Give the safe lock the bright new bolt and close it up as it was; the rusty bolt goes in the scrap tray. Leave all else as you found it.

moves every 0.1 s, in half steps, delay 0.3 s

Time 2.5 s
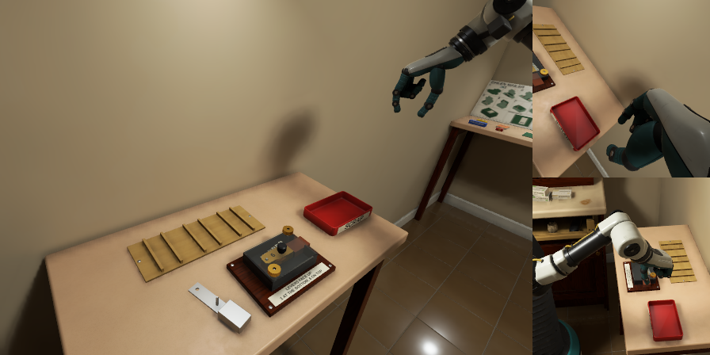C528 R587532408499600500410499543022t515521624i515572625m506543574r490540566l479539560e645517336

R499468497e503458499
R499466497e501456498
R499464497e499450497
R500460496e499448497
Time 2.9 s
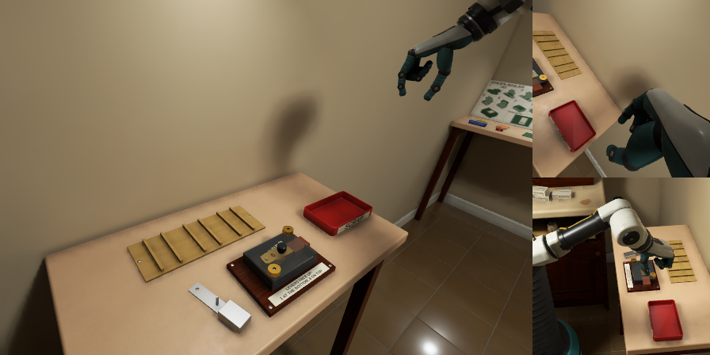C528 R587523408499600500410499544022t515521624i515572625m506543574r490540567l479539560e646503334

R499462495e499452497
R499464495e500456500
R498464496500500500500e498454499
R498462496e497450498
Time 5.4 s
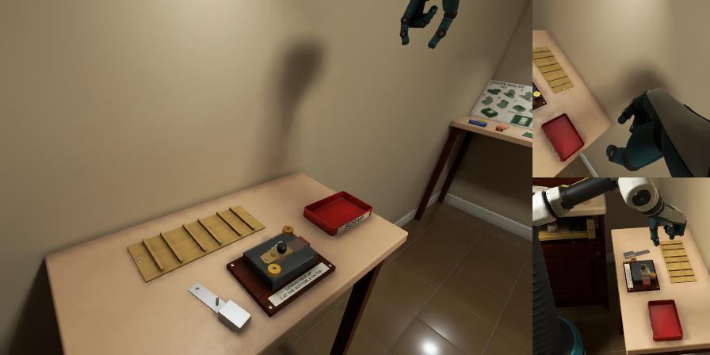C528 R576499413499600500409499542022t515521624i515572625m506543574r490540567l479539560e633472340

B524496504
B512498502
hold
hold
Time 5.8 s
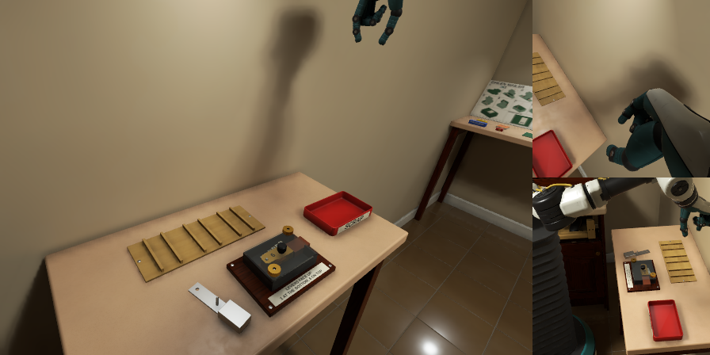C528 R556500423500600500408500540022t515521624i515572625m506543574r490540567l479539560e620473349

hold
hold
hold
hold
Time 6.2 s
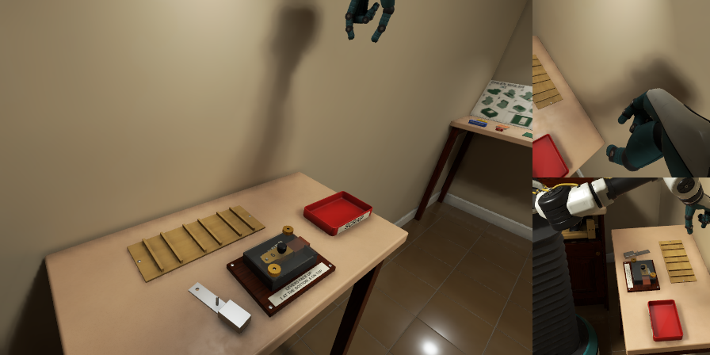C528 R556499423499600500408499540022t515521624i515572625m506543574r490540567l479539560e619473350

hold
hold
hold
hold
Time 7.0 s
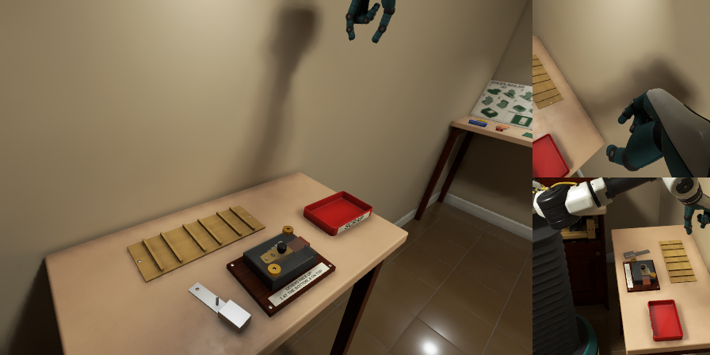C528 R556499423499600500408500540022t515521624i515572625m506543574r490540567l479539560e619473350

R497554498495506490500
R495566497492506487500
R496580495491508485500
R495590492492510483500
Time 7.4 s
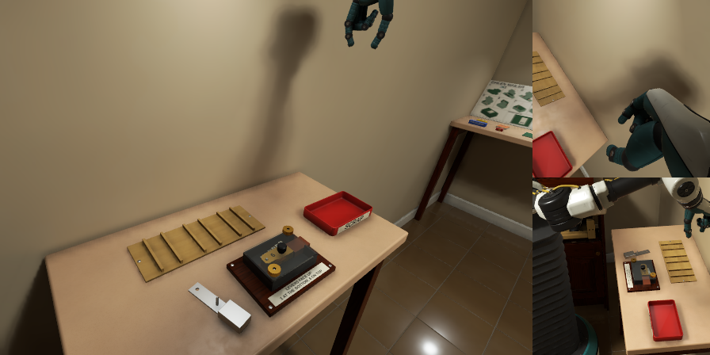C528 R556505424503600498409504542022t515521624i515572625m506543574r490540567l479539560e618478351

R492602490493512481500
R490610486492512478500
R486614481494514480500e482576512
R483616475497514479500e480594509
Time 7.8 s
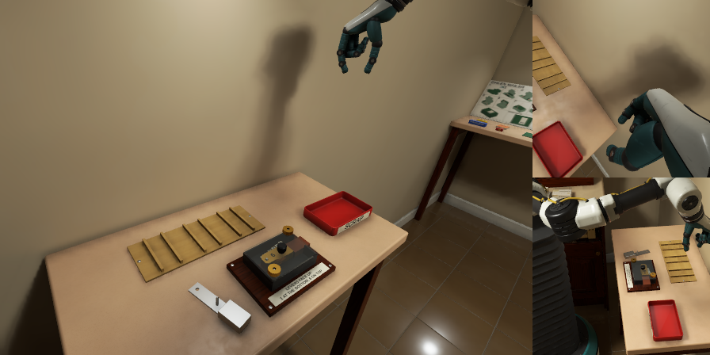C528 R555521423513599491413515547022t515521624i515572625m506543574r490540567l479539560e616489355

R476616470499516480500e482608505
R474614467500518481500
R468610460504518483500
R464606453507520485500
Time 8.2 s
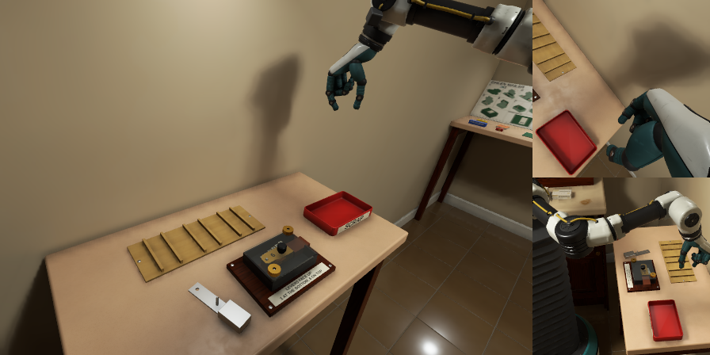C528 R553544421525596486421529554022t515521624i515572625m506543574r490540567l479539560e613505356

R460596448511520490500
R458588444512522493500
R454578442514524497500
R450568437516526501500
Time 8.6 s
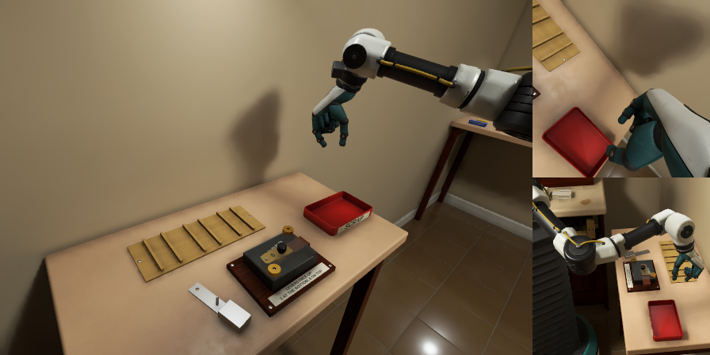C528 R547565413534593484432535564022t515521624i515572625m506543574r490540567l479539560e609525354

R451556435517526504500
R454546435516528508500
R457534434517528511500
R460522436516530513500
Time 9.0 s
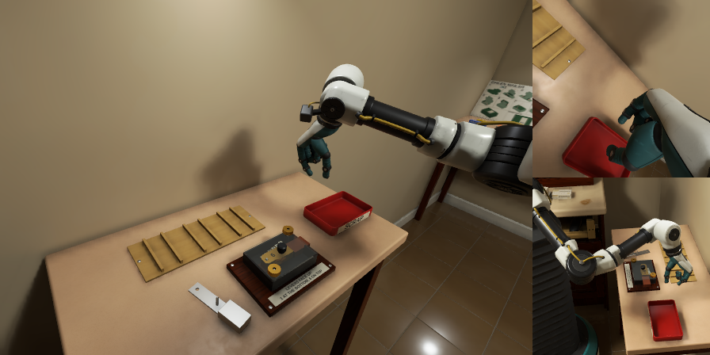C528 R538581402532594488444529578022t515521624i515572625m506543574r490540567l479539560e603545345

R465514437515530514500
R468508439515530517500
R475502443514530516500
R479496448512528515500
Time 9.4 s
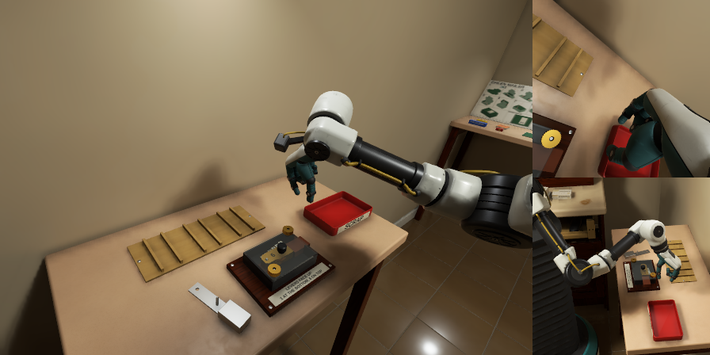C528 R529588390523597492459517590022t515521624i515572625m506543574r490540567l479539560e597560333

R484492454510528514500
R488490459510524514500
R492490464507522514500
R493490470507518512500
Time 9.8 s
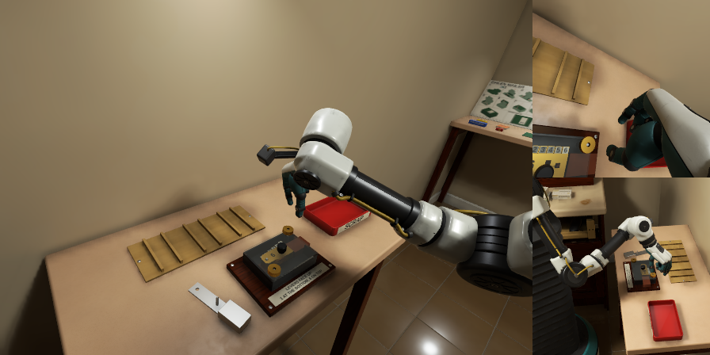C528 R524589379511599498476505597022t515521624i515572625m506543574r490540567l479539560e591570322

R496492476505514508500
R498494482503510507500
R499494490501506503500
R499496494
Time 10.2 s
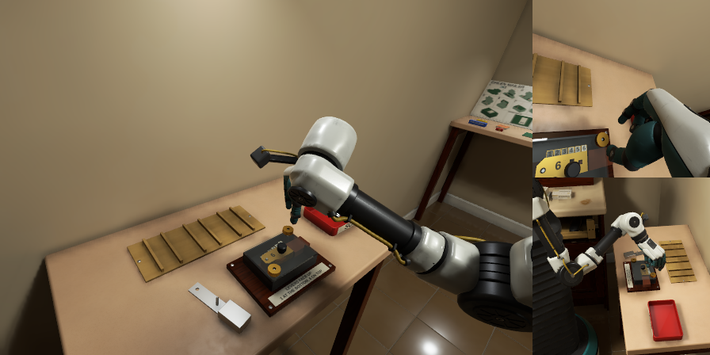C528 R522587373502600502490498600022t515521624i515572625m506543574r490540567l479539560e589574314

hold
hold
hold
R499496497
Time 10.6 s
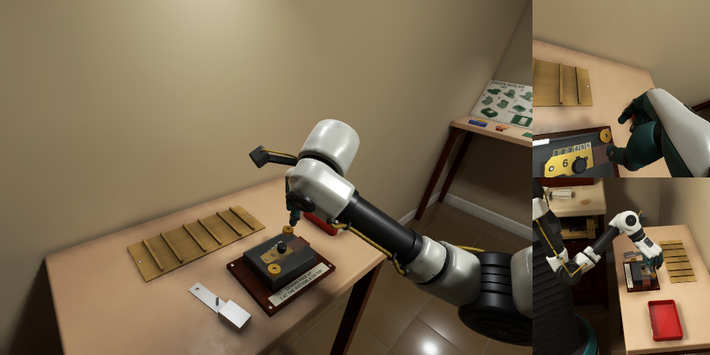C528 R522587371500600503494497600022t515521624i515572625m506543574r490540567l479539560e588575313

R498494496
hold
hold
R499496497
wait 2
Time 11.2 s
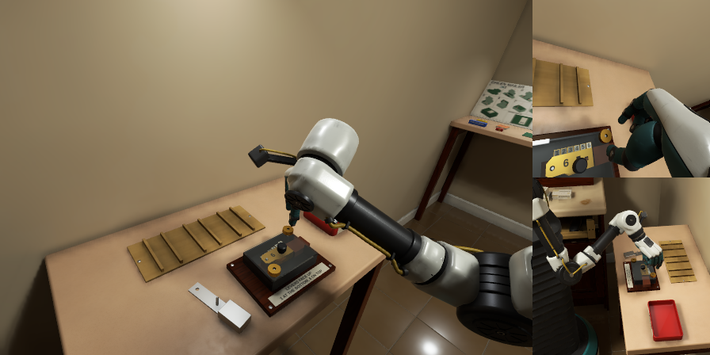C528 R522586371500600502494498600022t515521624i515572625m506543574r490540567l479539560e588575313

R500498500502496501500
R502500504502492501500
R503514507500490500500
R502530508500490500500
R501546506500492500500
R500548500
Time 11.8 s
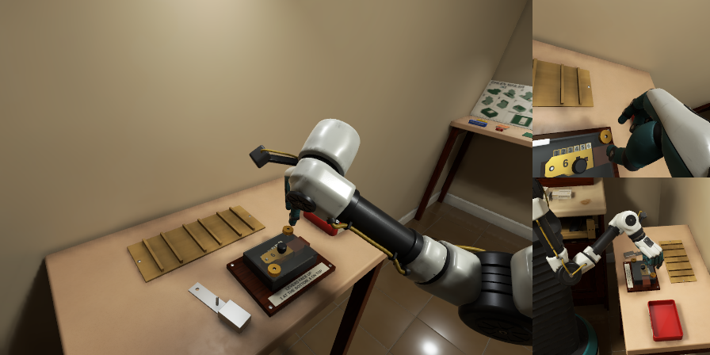C528 R522587372500600503491497600022t515521624i515572625m506543574r490540567l479539560e591574314

R499542497
R499528497
R498514499
hold
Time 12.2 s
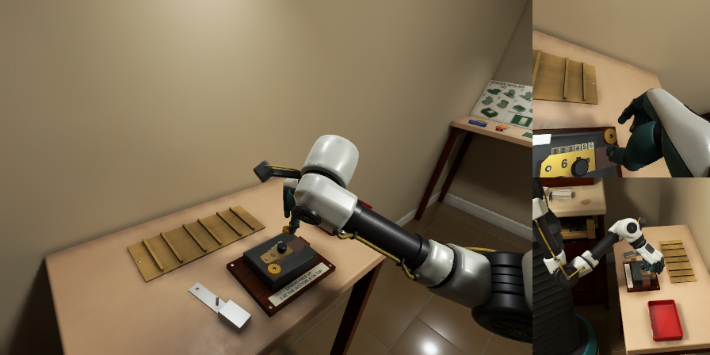C528 R522596373500600503486497599022t515521624i515572625m506543574r490540567l479539560e594575312

hold
hold
Rt500512500i500489500
hold
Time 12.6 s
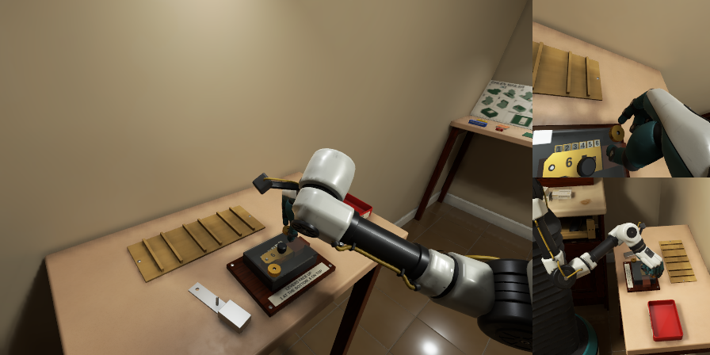C528 R522599373500600503486497599022t515521624i515572625m506543574r490540567l479539560e594575311

Rt500505500i500494500
Rt501507498i501494498m500500499r500500499l500500499
Rt501515495i502485495m500500497r500500497l500500498
Rt502523492i503478492l501500497
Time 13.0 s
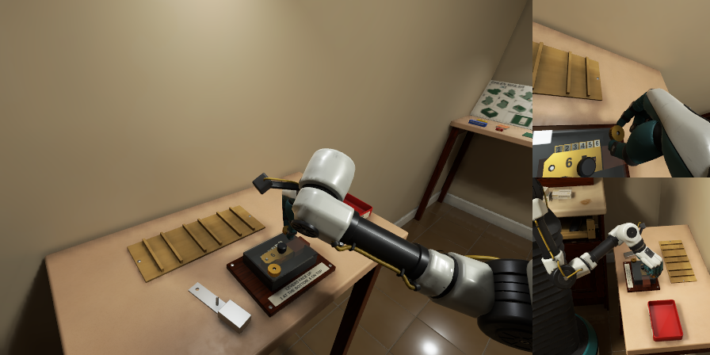C528 R522599373499600503486497599010t515529624i515565625m506544573r490540565l479539559e594575311

Rm500500497r500500497
Rt502522492i504478492m500500497r500500497l501501497
R498496499500486500500m500500497r500500497
R498496499500462500500m500500497r500500497l500500498
R500496500501440498500m500500497r500500497l500500498
R498496499501430498500
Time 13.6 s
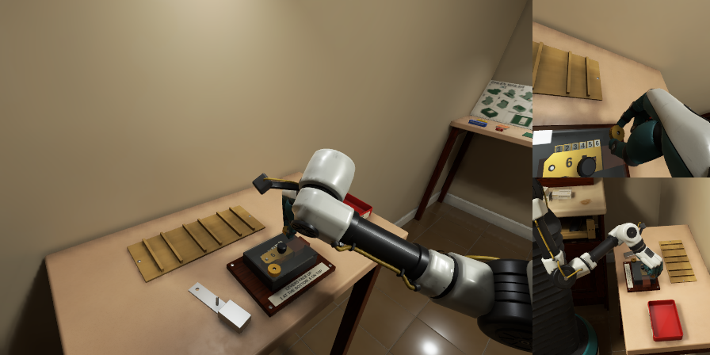C528 R522599373499600503484497599008t515531624i515564625m506544569r490540562l479540555e595575311

R498496499501430498500i503479492m500500497r500501497l500501498
R499496497498430499500
R499496497498444499500m500500497l500501498
R499496497500468500500m500501498r499501499l500501499
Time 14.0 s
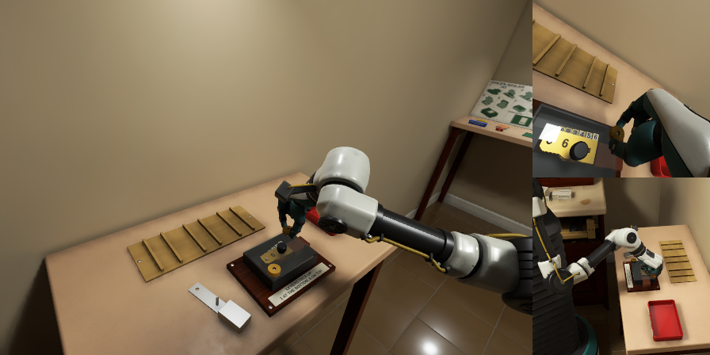C528 R522599373500600503445497584009t515530624i516564625m506544566r490540558l479540553e610567321

hold
hold
Rr500502499
R500496500t501517495i503484495r500501499
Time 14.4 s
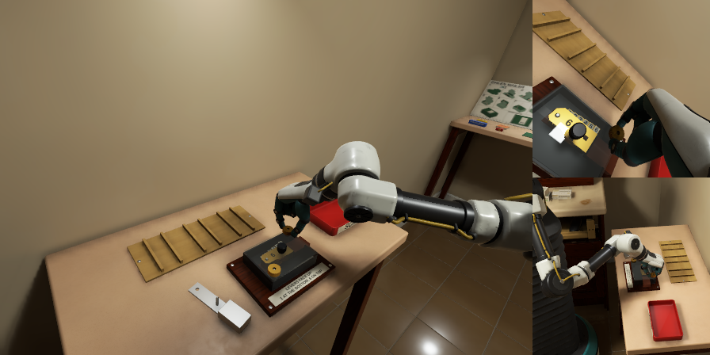C528 R522599373499600503426497567009t516530624i515564625m507545563r490541557l478541551e617557329

R507496507499502502500t500506499i501494499r500500499
R519496515498502503500t500499500i500501500r500499501
R530496505499504502500t500498500i499503500
R533498486
R504498460500504500500t500497500i500502500m500500502r500499501l500499501
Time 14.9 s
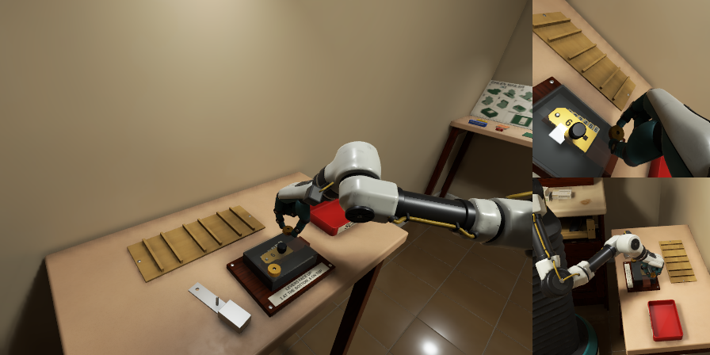C528 R523599374498600502426497567010t516530624i516565625m507545563r490542556l478541551e620553332

R470498447i500499500
R439496473499502502500i501495499r500500501
R427496510497500501500i503485498
R462496552498502499500i503485498
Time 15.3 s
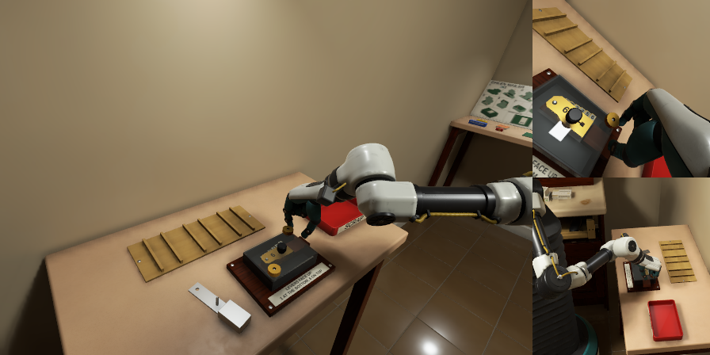C528 R528599372498600503428497570017t516528624i514575626m507545564r490541557l478541552e623554330

R514498564500504500500i501497500m500500502r500500502l501500502
R558498533t499500500i500502500r500500503
R572500485503504499500i499503501m500500502r500500503
R540500450t488509499m500500502l500500502
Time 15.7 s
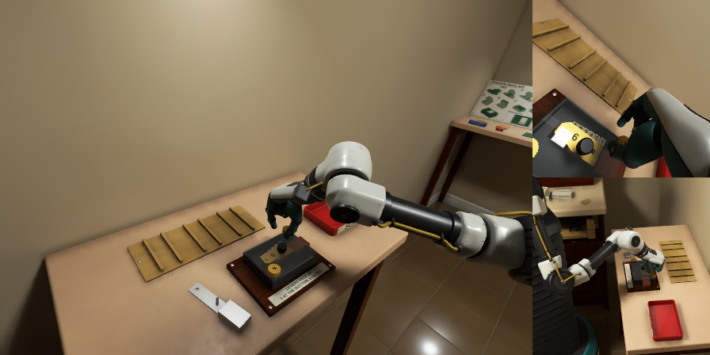C528 R517598374498600501429497570015t520524625i516564625m507545565r490541558l478540552e612560329

R486498434500502500500t495503499i499501500m500500502r500499503l500499503
R444496461500504500500t499501500m500500502r500499503l500499504
R422494502i502491499m500500502r500500502
R453496543499502497500i502485498m500499504r500500501
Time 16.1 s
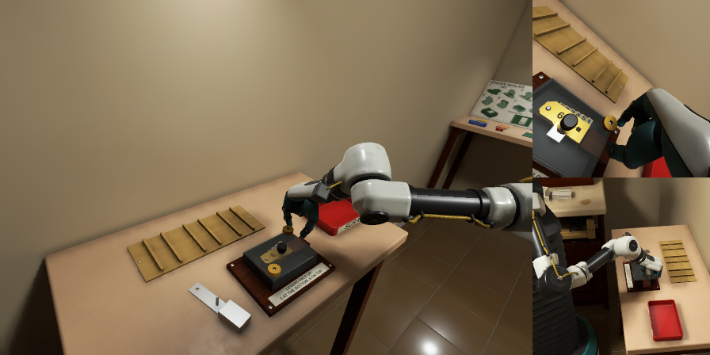C528 R528599372498600503431496572016t516526624i514571626m507545568r490541561l478540555e622554330

R506496564i501495499r500500501
R552500538500502500500i499500500m500499503r500500502
R570500491500504500500t492505499i500502501r500500501
R547500454t488509499
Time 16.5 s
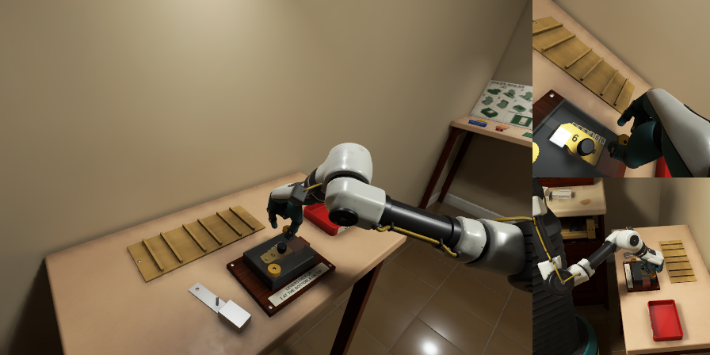C528 R517598374498600502433497574016t518524625i515566625m507544571r490540564l478539558e610563327

R495498435500502500500t495505499l501500501
R449496453500504500500t499501500m499500501r500500501
R426496497
R445498538t501499500i503485498
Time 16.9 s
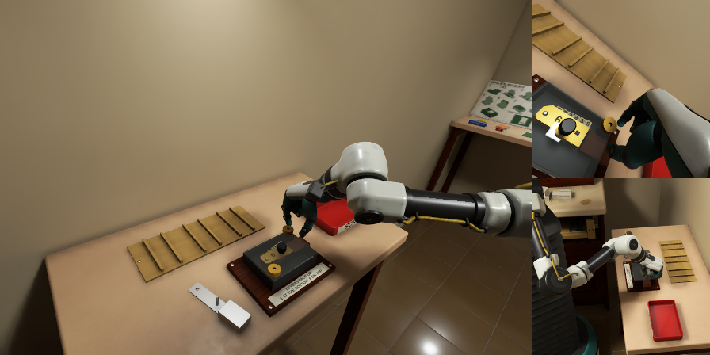C528 R528598373498600502434497575016t515526624i515570626m507543573r490540565l478539559e621556329

R499496564501502498500i501494499
R547498545500504500500i500499500
R569498497t495505499i499501500
R551500454503502499500t487510499
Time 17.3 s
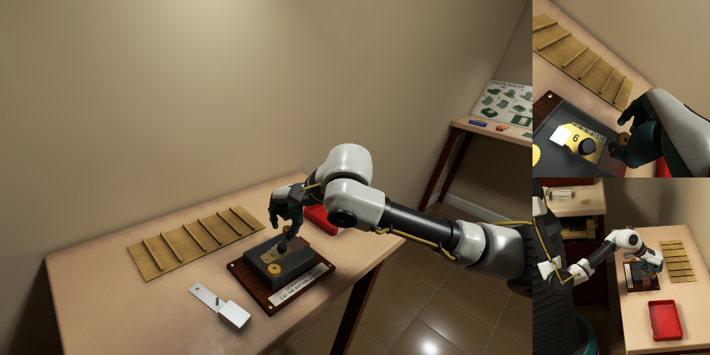C528 R517598374498600502436498577016t516524625i516567625m506543574r490540566l479539559e609564325

R499498435502502501500
R452496450500504500500t499502500
R428494497t501500500
R443498537498502499500i502486499
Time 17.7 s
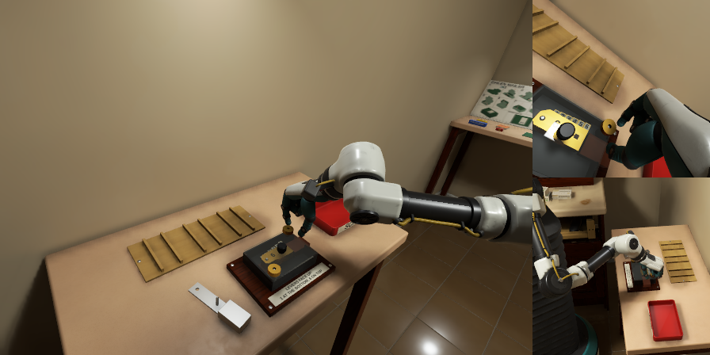C528 R528598373498600503438497578015t515526624i515569625m506543574r490540566l479539559e620558327

R498498563
R546498547500504500500i500498500
R568498499
R554500457501504498500t487508499i500501500
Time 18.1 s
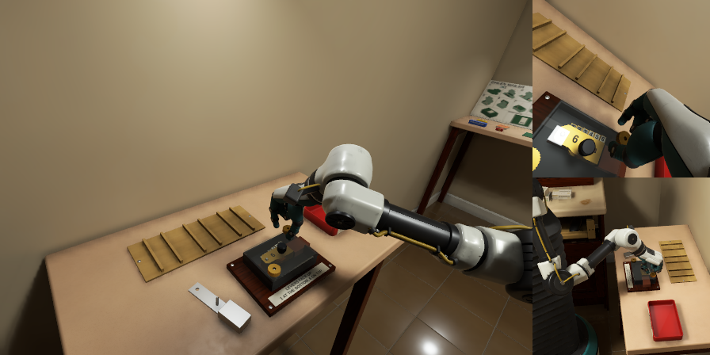C528 R517598374498600502440497580015t516525624i515568625m506543574r490540566l479539559e607566324

R501498436t493507499
R454496449500504500500t498502500
R429496495
R441498536500502500500t501499500i502486498
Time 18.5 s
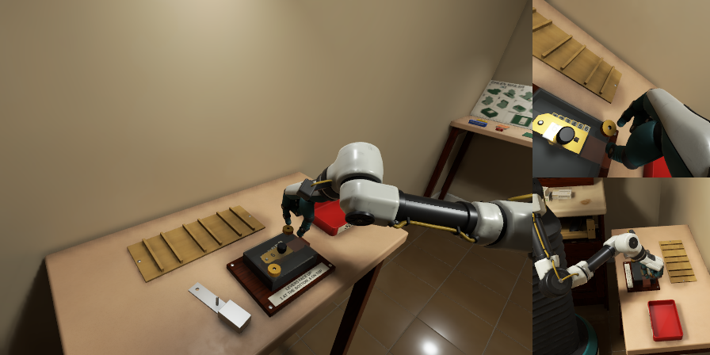C528 R528598373498600502442497581015t515526624i515568626m506543574r490540566l479539559e619560326

R494496561i501492499
R544498550500504500500i500498500
R567498500i500501500
R557498456501504498500t491508499
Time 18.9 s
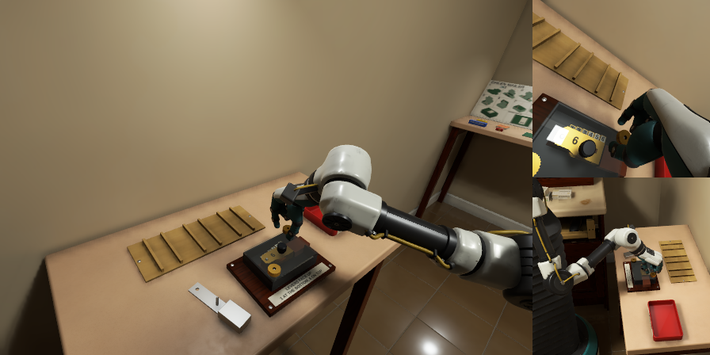C528 R517598374498600502444497582015t515525625i515567625m506543574r490540566l479539559e606568322

R502498435t493509499
R454496449500504500500t498502500
R428496497
R442496539498502499500i502486499
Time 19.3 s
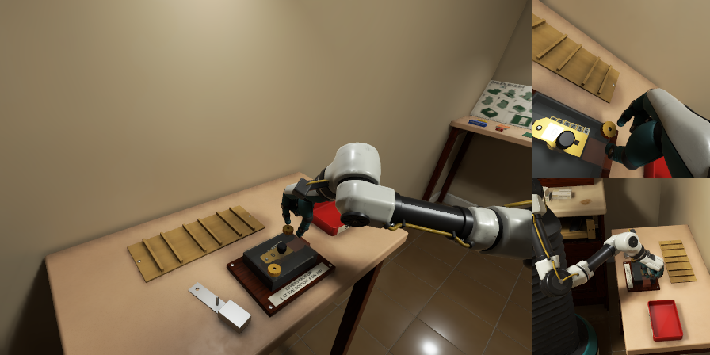C528 R527598373498600503446497584015t517525624i515568625m506543574r490540566l479539559e617562324

R498496563501502498500
R548498548500504500500i500498500
R567500496
R554500454501504498500t488508499
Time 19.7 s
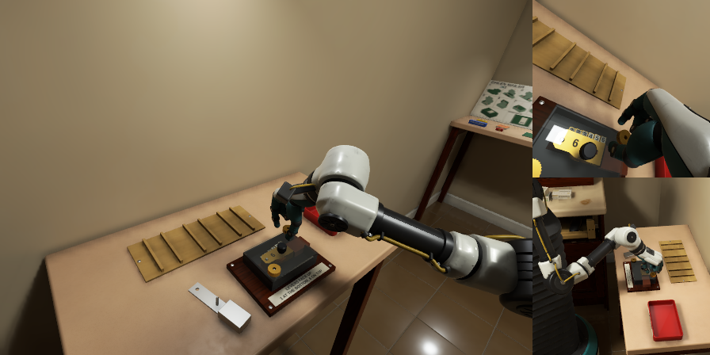C528 R517598374499600502448497585015t515525625i515568625m506543574r490540566l479539559e604568321

R499498435t493508498
R451496451502504501500t499502499
R429496499
R445498541498502499500t501499501i502487499
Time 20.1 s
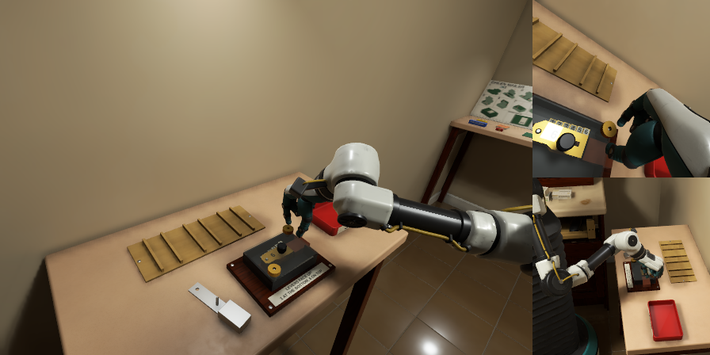C528 R527598372498600502450497586015t515526625i515568625m506543574r490540566l479539559e615564322

R500496562
R547498549500504500500i500498500
R556498510i500501500
R540500483t488508499i500501500
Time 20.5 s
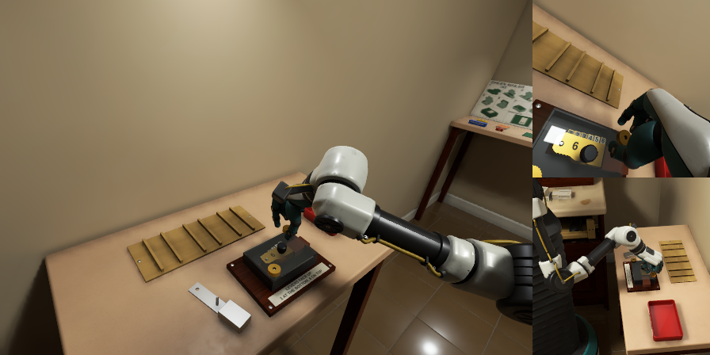C528 R517598374499600502452497588015t515525624i515568625m506543574r490540566l479539559e602569320

R512496477t490513498
R501496484500502500500t497504499
Rt500500499
Rt501498500
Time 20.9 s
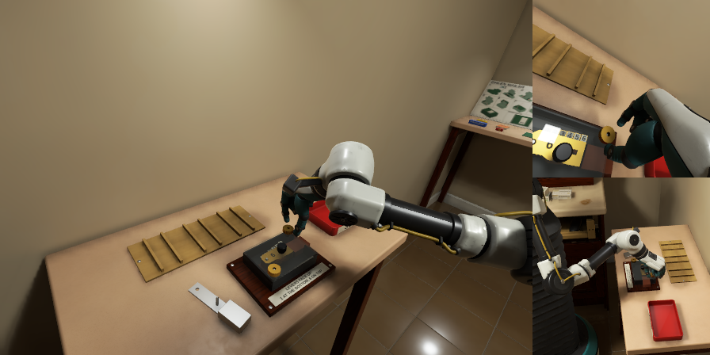C528 R526598376498600502453497588015t516525625i515568625m506543574r490540566l479539559e613564324

hold
hold
hold
R498500499
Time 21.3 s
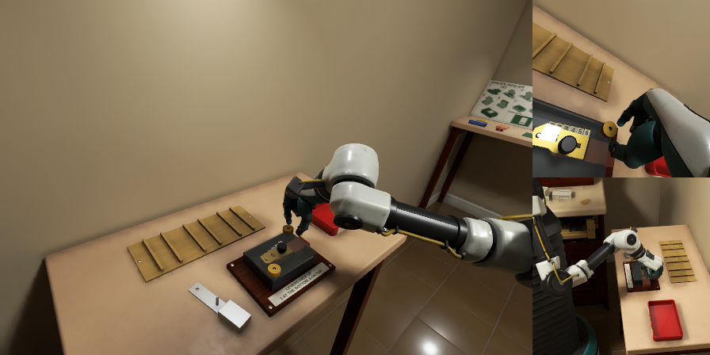C528 R525598375498600502454497589014t514527624i515568625m506543574r490540566l479539559e613564324

R498500499
hold
hold
R509496482
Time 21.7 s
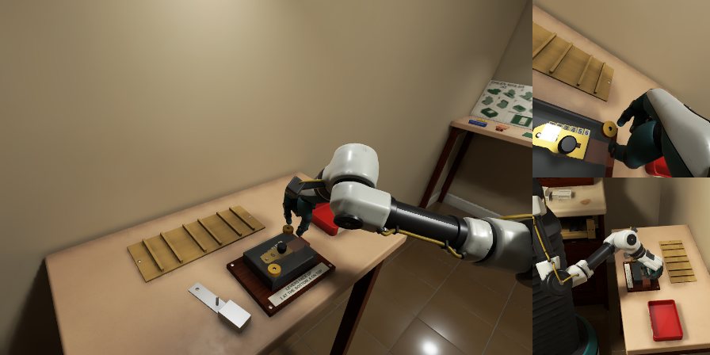C528 R525598375498600502454497589014t514526624i515568625m506543574r490540566l479539559e612564323

R513496465
R488498456
R451498466
R434498503i501493499
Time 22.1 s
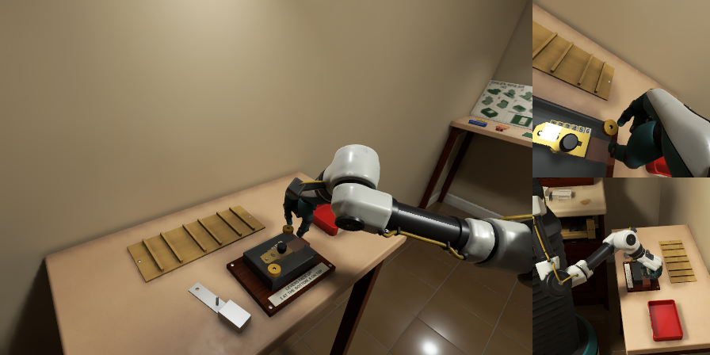C528 R527598372498600503454497589014t514526624i515568626m506543574r490540566l479539559e615564323

R444498542i503486498
R498498563i501491499
R547498549i500498500
R566498497i499501500
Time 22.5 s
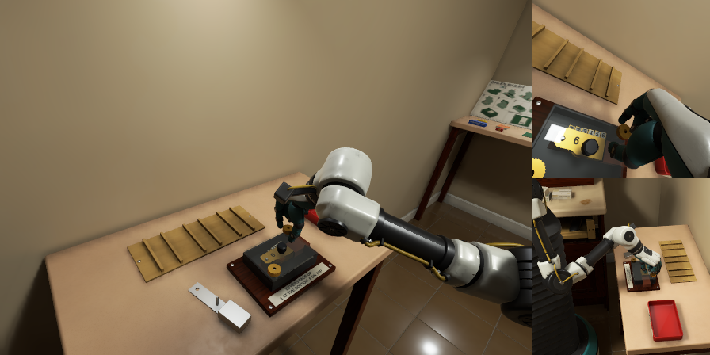C528 R518598372498600502454497589015t514526624i515568625m506543574r490540566l479539559e601572316

R554500454t491509499i499502500
R502498435t492510498
R453496448t498503499
R430496498t499500500
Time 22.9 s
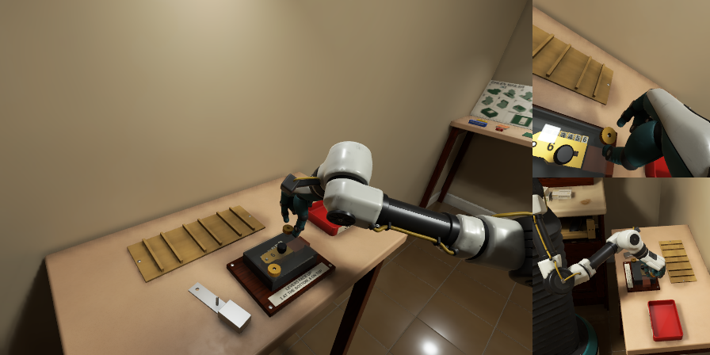C528 R526598374498600502454497589016t516524625i515567625m506543574r490540566l479539559e614563324

R441496540i502487499
R498496563
R547498549i500497500
R568498499i500501500
